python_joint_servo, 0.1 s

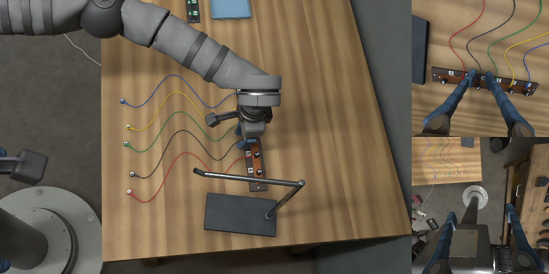R joints 127 31 -75 108 -100 138 -156, 327 -94 496, 0 0 -100, 21 -98 0, 124. L joints 81 16 -97 41 -116 91 5, 707 202 34, 2 0 -100, -12 99 0, 21. Camera 549 -206 1022, 6 38 -92, 100 2 7
right.servo_j([2.219, 0.540, -1.317, 1.889, -1.740, 2.416, -2.726])
right.gripper.move(0.124)
left.servo_j([1.412, 0.282, -1.688, 0.720, -2.030, 1.589, 0.092])
left.gripper.move(0.021)

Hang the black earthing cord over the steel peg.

left.servo_j([1.399, 0.297, -1.693, 0.757, -2.032, 1.592, 0.113])
